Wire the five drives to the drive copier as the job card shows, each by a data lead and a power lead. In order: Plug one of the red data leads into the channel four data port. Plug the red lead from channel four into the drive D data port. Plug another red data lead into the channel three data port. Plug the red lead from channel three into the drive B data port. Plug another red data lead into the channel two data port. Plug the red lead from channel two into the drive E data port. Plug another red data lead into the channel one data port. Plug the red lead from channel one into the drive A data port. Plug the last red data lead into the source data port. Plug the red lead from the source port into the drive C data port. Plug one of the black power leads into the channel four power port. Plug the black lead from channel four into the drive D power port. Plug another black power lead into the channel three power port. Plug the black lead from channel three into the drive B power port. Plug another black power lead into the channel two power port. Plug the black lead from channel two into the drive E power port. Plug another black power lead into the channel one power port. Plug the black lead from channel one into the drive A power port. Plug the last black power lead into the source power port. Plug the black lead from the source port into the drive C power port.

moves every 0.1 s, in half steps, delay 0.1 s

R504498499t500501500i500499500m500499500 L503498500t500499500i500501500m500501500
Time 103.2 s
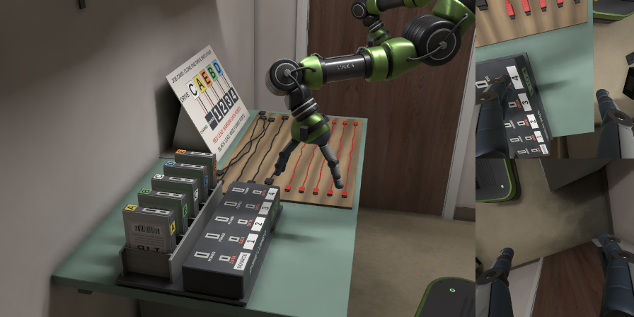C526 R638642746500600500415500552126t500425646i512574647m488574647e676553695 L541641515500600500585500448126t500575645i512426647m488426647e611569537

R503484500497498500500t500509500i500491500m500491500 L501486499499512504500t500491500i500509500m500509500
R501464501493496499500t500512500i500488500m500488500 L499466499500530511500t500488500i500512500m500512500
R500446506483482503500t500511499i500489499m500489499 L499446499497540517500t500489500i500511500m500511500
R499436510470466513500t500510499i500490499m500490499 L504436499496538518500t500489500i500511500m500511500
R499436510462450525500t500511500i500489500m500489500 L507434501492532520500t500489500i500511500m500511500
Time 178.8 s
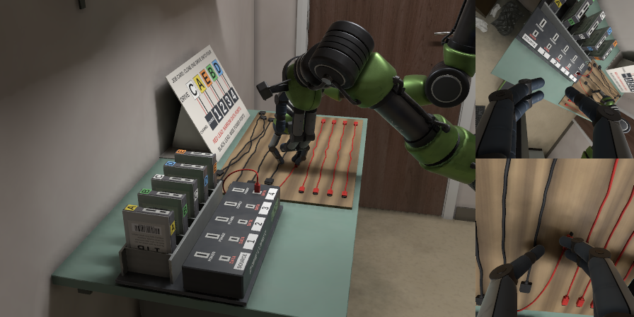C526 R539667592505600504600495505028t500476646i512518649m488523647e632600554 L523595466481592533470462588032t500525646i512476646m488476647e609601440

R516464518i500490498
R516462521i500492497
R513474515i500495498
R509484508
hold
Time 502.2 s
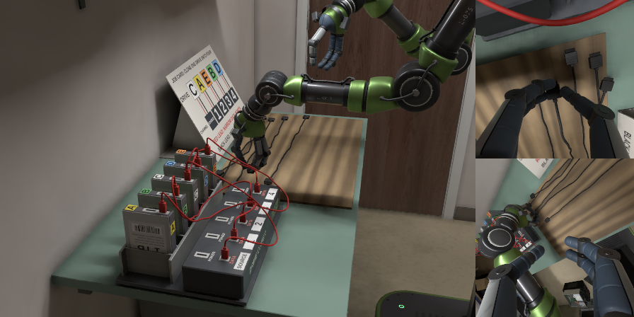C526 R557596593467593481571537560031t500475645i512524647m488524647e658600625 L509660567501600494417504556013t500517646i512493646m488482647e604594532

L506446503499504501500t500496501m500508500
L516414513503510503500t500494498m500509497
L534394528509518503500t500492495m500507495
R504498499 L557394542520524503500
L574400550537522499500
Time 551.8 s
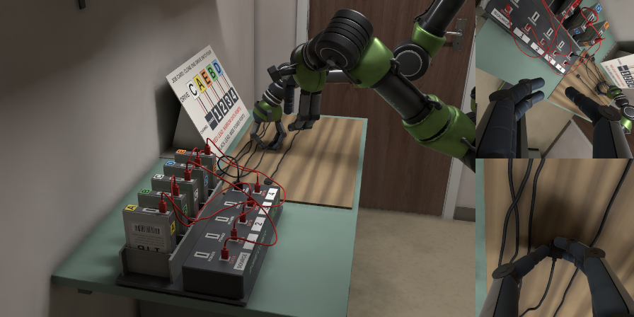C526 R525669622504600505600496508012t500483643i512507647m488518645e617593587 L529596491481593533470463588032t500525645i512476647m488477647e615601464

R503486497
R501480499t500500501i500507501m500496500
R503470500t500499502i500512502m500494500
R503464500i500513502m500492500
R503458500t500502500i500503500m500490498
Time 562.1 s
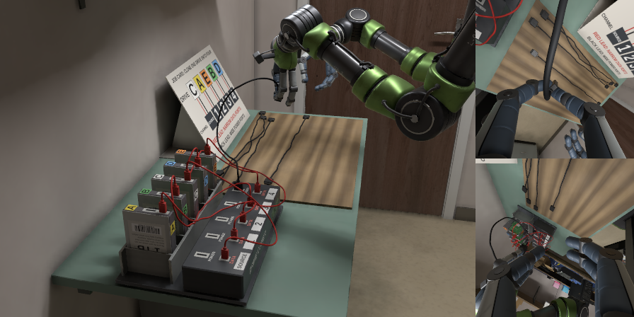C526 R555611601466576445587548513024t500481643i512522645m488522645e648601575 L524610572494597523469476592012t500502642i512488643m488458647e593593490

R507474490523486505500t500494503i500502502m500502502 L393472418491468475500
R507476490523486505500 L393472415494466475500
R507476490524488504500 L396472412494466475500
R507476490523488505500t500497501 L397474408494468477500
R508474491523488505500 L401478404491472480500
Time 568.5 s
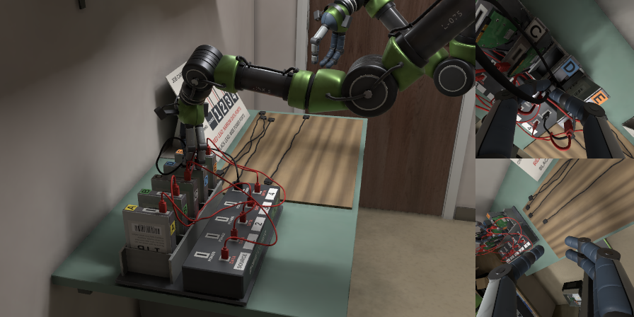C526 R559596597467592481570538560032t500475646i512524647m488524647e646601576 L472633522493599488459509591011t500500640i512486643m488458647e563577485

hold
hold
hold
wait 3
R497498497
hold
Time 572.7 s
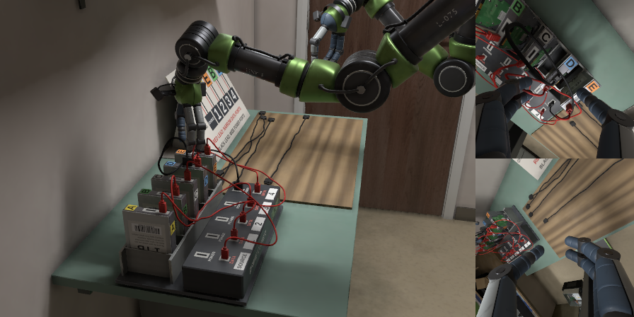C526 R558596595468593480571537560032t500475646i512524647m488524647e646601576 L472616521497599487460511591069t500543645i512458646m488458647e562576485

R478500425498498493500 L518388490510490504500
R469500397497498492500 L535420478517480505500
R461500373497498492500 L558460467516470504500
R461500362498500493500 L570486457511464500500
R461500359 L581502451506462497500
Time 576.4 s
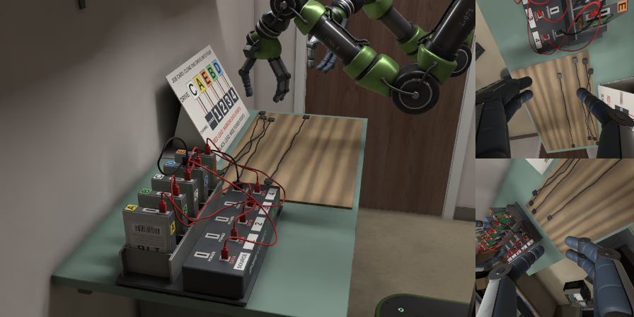C526 R557596593467593481570537560032t500475646i512524647m488524647e658600627 L519604560501600494419505558069t500543645i512458646m488458647e603593533

B500473500
B500486500
hold
hold
hold
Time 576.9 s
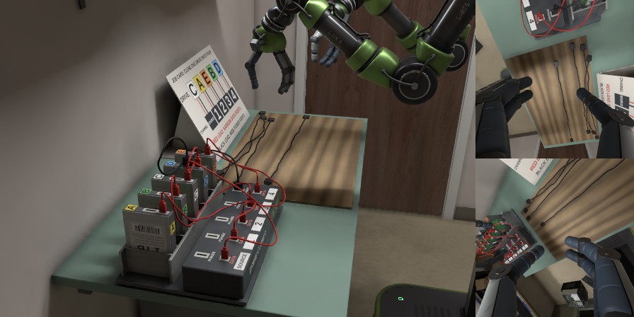C526 R560596603467593481571537560032t500475646i512524647m488524647e660600635 L522604569501600494419505558069t500543645i512458646m488458647e605593540

hold
hold
hold
L512532522504504507500t500491500i500509500m500508500
L519568538509508514500t500488500i500512500m500512500
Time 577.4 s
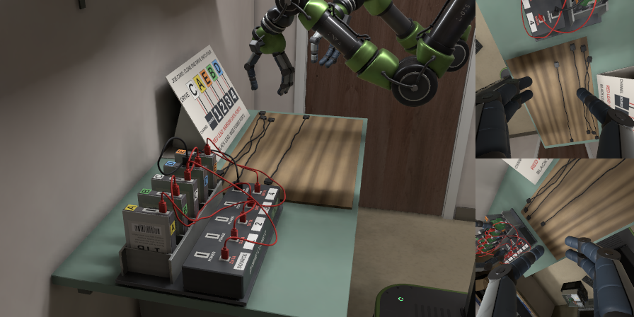C526 R559596602467593481571537560032t500475646i512524647m488524647e660600634 L521604568501600494419505558069t500543645i512458646m488458647e605593540

L526598551512510517500t500488500i500512500m500512500
L528606558512510514500t500490498i500508499m500508499
L526608562510510507500t500498500i500502500m500503500
L523610562507510501500t500490498i500508499m500509498
L521614559504510496500t500479493i500517496m500518495
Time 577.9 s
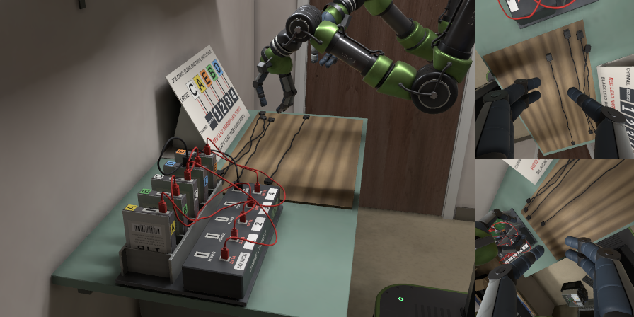C526 R559596602467593481571537560032t500475646i512524647m488524647e660600635 L525621578493600500422494563041t500529645i512471646m488471646e618598538

L519618552501508493500t500502501i500500501m500499501
L516620538498506490500m500493502
L512620517497504489500i500491502
L498612484494498492500
L485598452490494496500m500498500
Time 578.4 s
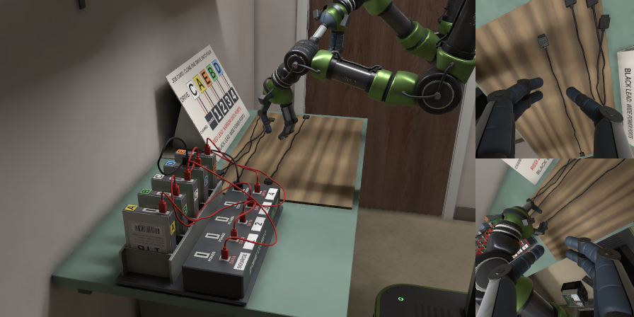C526 R559596602467593481571537560032t500475646i512524647m488524647e660600635 L528648587500600500426499567039t500528645i512473647m488473647e620598539

L478572428490490499500
L476546421490488502500
L482524438
L491510463496494501500
hold
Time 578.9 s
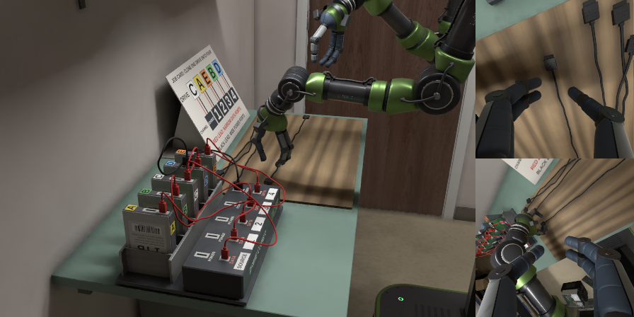C526 R559596602467593481571537560032t500475646i512524647m488524647e660600635 L524660576501600495422504562041t500529646i512472647m488472647e619598538

hold
hold
L501498501
hold
hold
R500498500 L501498501
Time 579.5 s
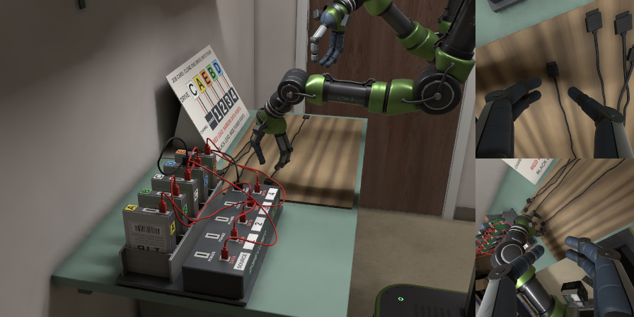C526 R559596602467593481571537560032t500475646i512524647m488524647e660600635 L524661574501600494421504561041t500529646i512472647m488472647e619598538

hold
hold
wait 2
Lt500493500i500517500m500507500
Li500516501
Li500517500
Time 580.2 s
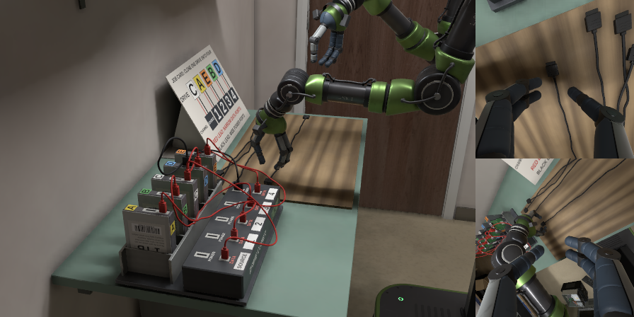C526 R559596602467593481571537560032t500475646i512524647m488524647e659600635 L524661574501600494421504561037t500528646i512475647m488473647e619598538

hold
hold
hold
hold
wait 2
L493516482
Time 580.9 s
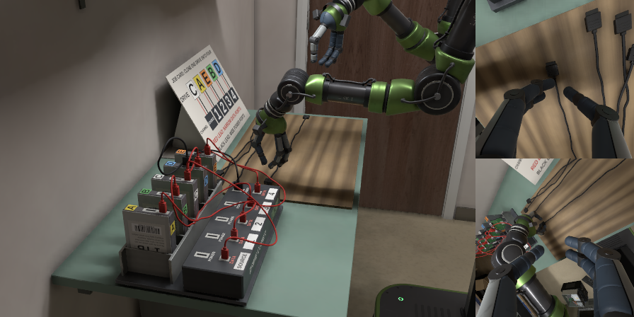C526 R559596602467593481571537560032t500475646i512524647m488524647e659600635 L524661574501600494421504561020t500522646i512492647m488478647e619598538

L487532465
R503500500 L485542461
L490540468
L494530480
L498520490
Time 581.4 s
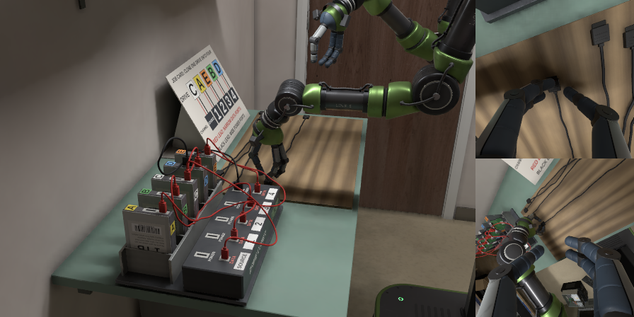C526 R559596602467593481571537560032t500475646i512524647m488524647e659600635 L521667568501600494421504561020t500522646i512492647m488478647e617598537

L500514497
L503512500
hold
hold
hold
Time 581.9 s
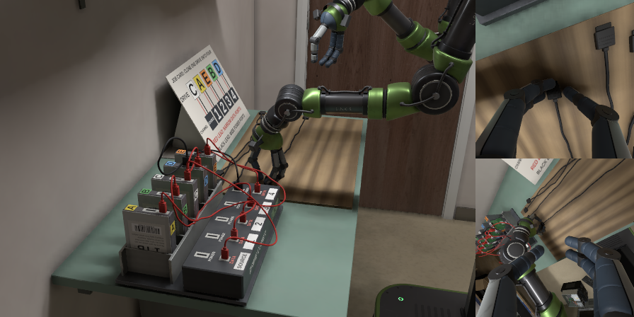C526 R559596602467593481571537560032t500475646i512524647m488524647e660600635 L521669567500600494421504561020t500522646i512492646m488478647e616597537

Li500499501
Li500498501
Li500498502
Li500497502
hold
Lt500493500i500497502m500505500
hold
Lt500495500
Li500496503m500504500
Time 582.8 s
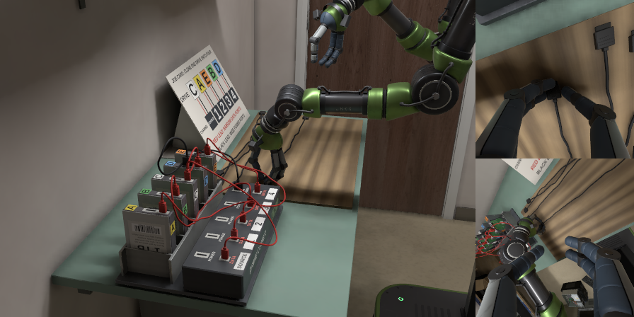C526 R559596602467593481571537560032t500475646i512524647m488524647e659600635 L521669568500600494421504561014t500517646i512492647m488481647e616597537

Lt500497499m500506499
Lt500495499m500508498
Lt500494498i500496501m500510497
Lt500493498m500511497
Lm500512496
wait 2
L504498501
L504492501
L504488501
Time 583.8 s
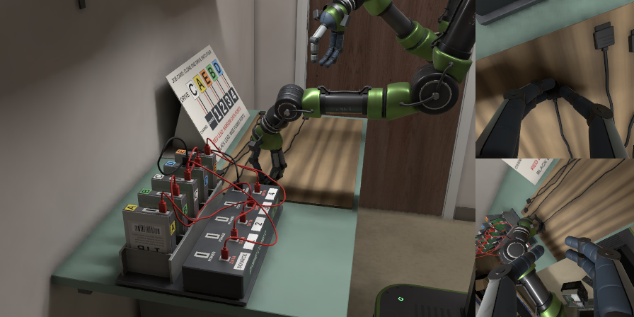C526 R559596602467593481571537560032t500475646i512524647m488524647e659600635 L521669568500600494421504562012t500516646i512492647m488483647e616597537

L504480501t500499500i500502500m500502499
L504472504t500499499i500505498m500503498
L506464508i500508497m500504498
L506458514t500497498i500506497m500506497
L507458515t500495498i500500499m500507497
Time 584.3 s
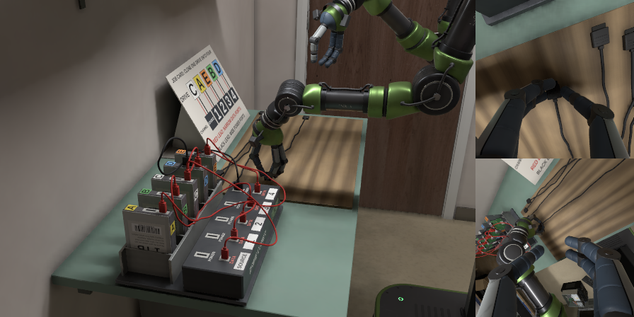C526 R559596602467593481571537560032t500475646i512524647m488524647e660600635 L521665568501600494421504561012t500517646i512494646m488482647e617598537

L506470511t500494498i500497501m500508497
hold
hold
hold
hold
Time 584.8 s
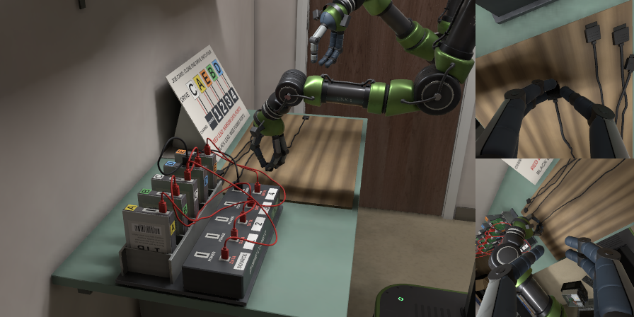C526 R559596602467593481571537560032t500475646i512524647m488524647e660600635 L522660570501600494421504561012t500517645i512494646m488483646e618598537

L504462501
L504426504503500500500
L516396515514500500500
R504498501 L529388528527502498500
L546394545542506497500
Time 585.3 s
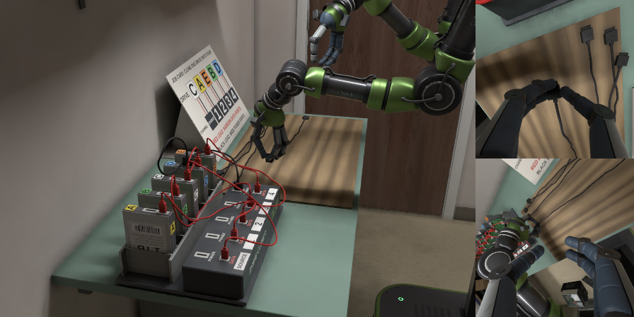C526 R559596602467593481571537560032t500475646i512524647m488524647e660600635 L522651571501600496421503562012t500517645i512493646m488483646e619598537

R506498500 L557402556552508495500
R504498499 L567410563559510494500
L570414566562512493500
L573416565564512495500
R503498500 L574418564565512496500
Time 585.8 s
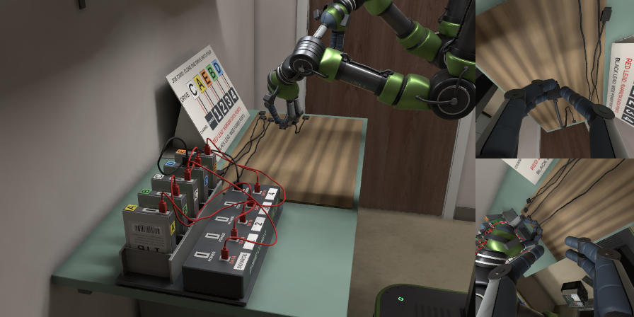C526 R559596602467593481571537560032t500475646i512524647m488524647e660600635 L533632582504595530424483563012t500517645i512493646m488483646e626600534

L573420560564512495500
R506498500499500501500 L571424556561510495500
L563432547552508495500
L553444537544506495500
L534464522528504497500
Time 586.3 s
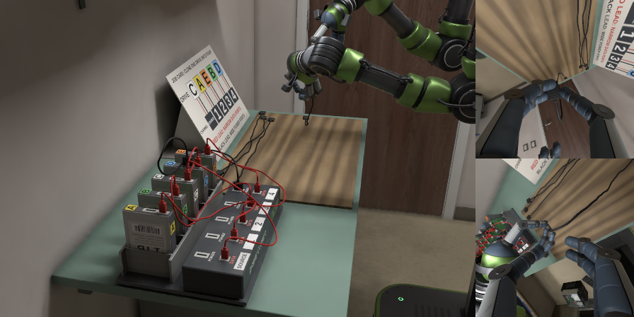C526 R560596602467592481570538560032t500475646i512524647m488524647e660600635 L548615595510575566428460557012t500517645i512493646m488483646e637601531

hold
L507492504
hold
hold
hold
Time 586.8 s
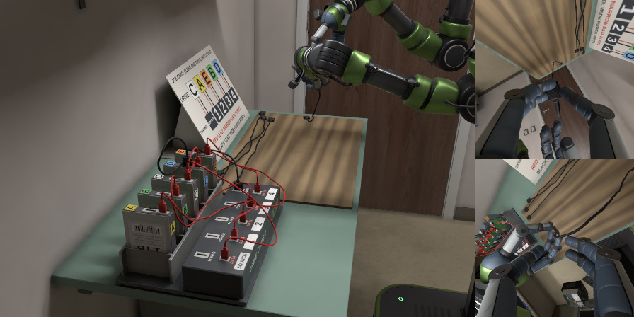C526 R560596602467592481570538560032t500475646i512524647m488524647e660600635 L552611598512566574428454553012t500517645i512493646m488483646e640601530

hold
hold
L504500499
hold
hold
hold
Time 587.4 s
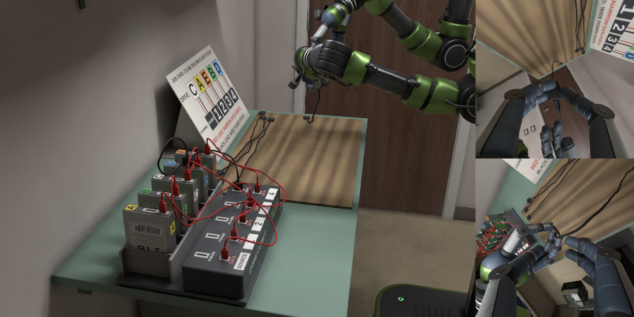C526 R560596602467592481570538560032t500475646i512524647m488524647e660600635 L552611598512566574428454553012t500517645i512493646m488483646e640601530

hold
hold
hold
hold
hold
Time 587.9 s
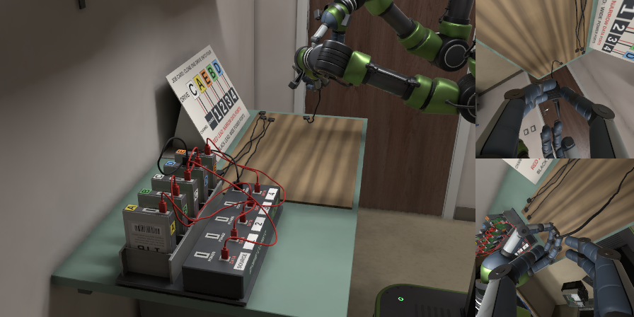C526 R560596602467592481570538560032t500475646i512524647m488524647e660600635 L552611598512566574428454553012t500517645i512493646m488483646e640601530

hold
hold
hold
hold
hold
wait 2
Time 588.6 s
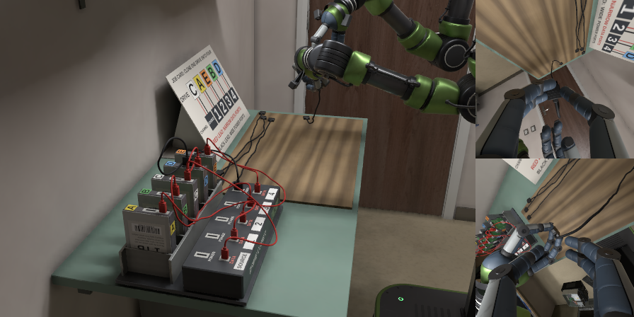C526 R560596602467592481570538560032t500475646i512524647m488524647e660600635 L552611598512566574428454553012t500517645i512493646m488483646e640601530

hold
hold
hold
hold
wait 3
R494520497
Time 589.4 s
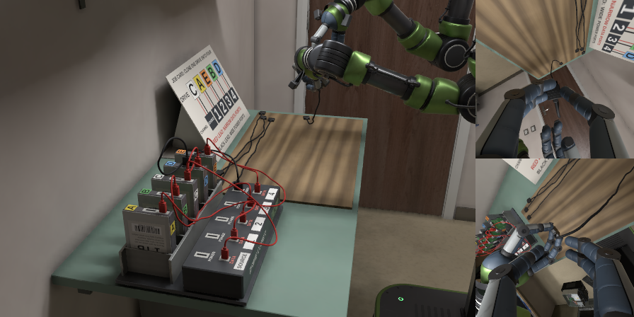C526 R560596602467592481570538560032t500475646i512524647m488524647e660600635 L552611598512566574428454553012t500517645i512493646m488483646e640601530

R489542494
R484560493
R483564492
R484556493500500500500
R489544494
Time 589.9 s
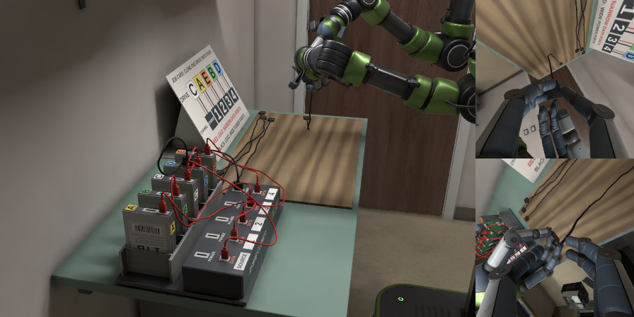C526 R557605601467592481570538560032t500475646i512525647m488524647e662601635 L552611598512566574428454553012t500517645i512493646m488483646e640601530

R493528496i500499500 Lt500499501i500498501m500502501
R497516497 Lt500498501i500497502
R499508499 Li500496502m500504501
Lt500496499i500498500m500507499
Lt500495498i500500499m500509498
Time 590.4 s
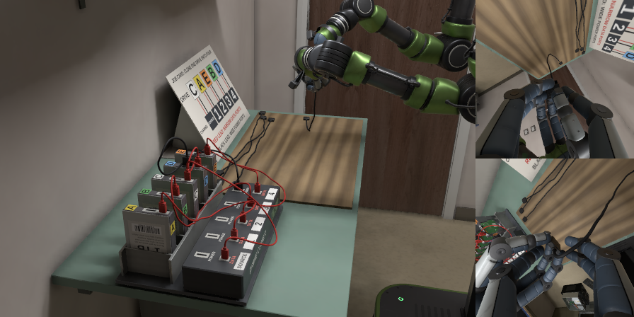C526 R555610600467592481570538560032t500475646i512524647m488524647e663601635 L552611598512566574428454553014t500517647i512490647m488482648e640601530

Lt500494496i500501499m500510495
hold
hold
hold
hold
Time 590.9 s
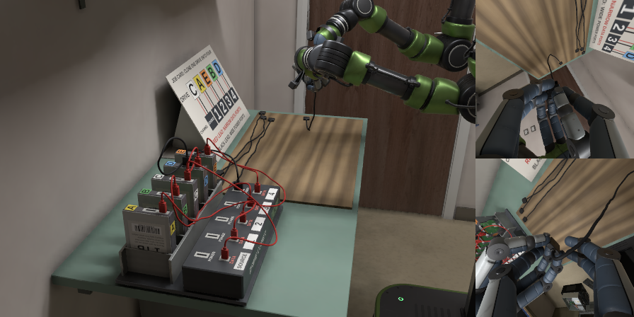C526 R555610600467592481570538560032t500475646i512524647m488524647e663601635 L552611598512566574428454553012t500516645i512491646m488483647e640601530

hold
Rt500520498i500481498
Rt500529493i500473489
Rt500526492i500474488
Rt500522489i500482488
Rt500531482i500476485 Lt500499501i500501500m500502499
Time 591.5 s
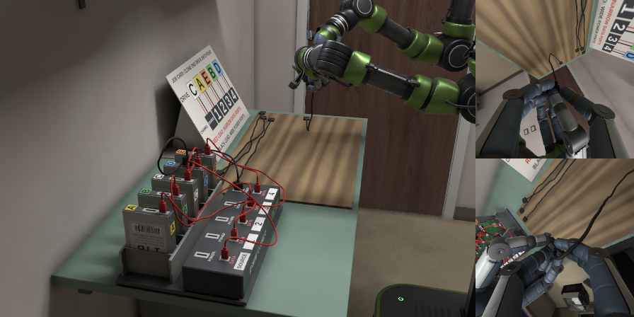C526 R555610600467592481570538560007t500492644i512508643m488524647e663601635 L552611598513566574428454553012t500516645i512491646m488482647e640601530

Rt500530481 Lt500499502i500502500m500504499
Ri500474484 Lt500499503m500506499
Rt500523485i500470482 Lt500500501i500501500m500507499
Rt500522485 Lt500500499m500507498
Li500499500m500508498
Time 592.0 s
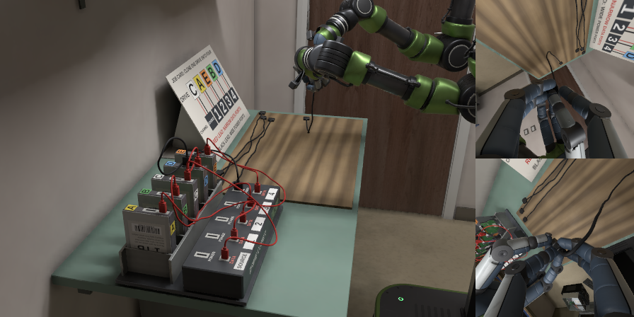C526 R555610600467592481570538560003t500498642i512512643m488525647e663601635 L552611598513566574428454553010t500515647i512493646m488483647e640601530

Lm500508497
hold
hold
L500498500t500507500i500487500m500495500
L499498496t500515500i500479500m500484500
L496498487t500522500i500473500m500473499
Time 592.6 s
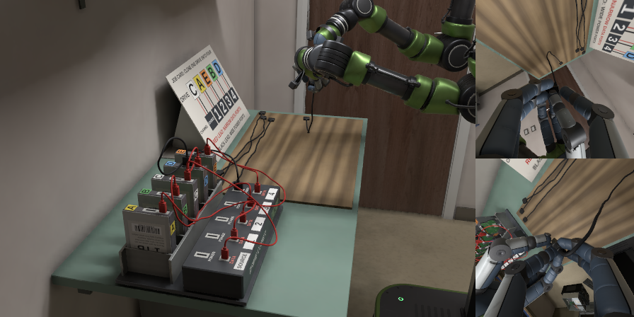C526 R555610600467592481570538560003t500498642i512512643m488525647e663601635 L552611598513566574428454553018t500519646i512486647m488482647e640601530

L494500477t500522500i500475500m500474499
L491502472m500486500
L488504469m500496500
L488504469i500497500
L488502469
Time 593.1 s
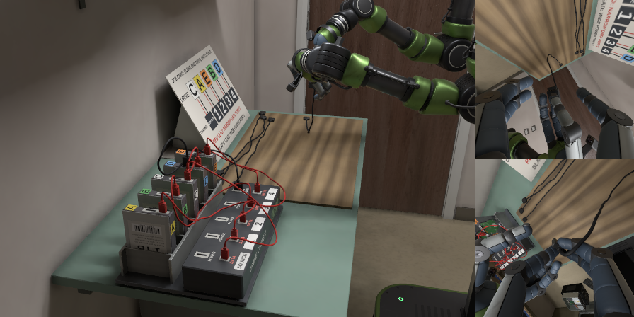C526 R555610600467592481570538560003t500499642i512512643m488525647e663601635 L550611593512566574428454553069t500543646i512458647m488456647e639601530

L488502469m500501500
L490502470
L493502479
hold
hold
